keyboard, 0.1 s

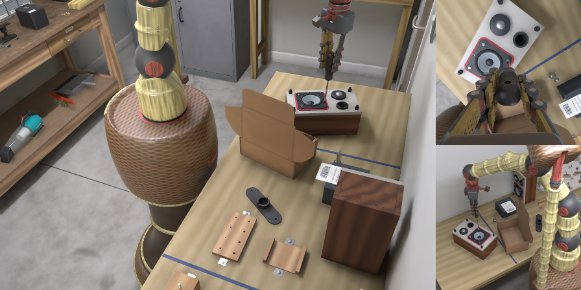R 324 655 1113, -1 100 -1, 56 0 -83, 29. Base. Camera 935, -5 66 75, 100 7 0

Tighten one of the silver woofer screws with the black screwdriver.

> q13 x8
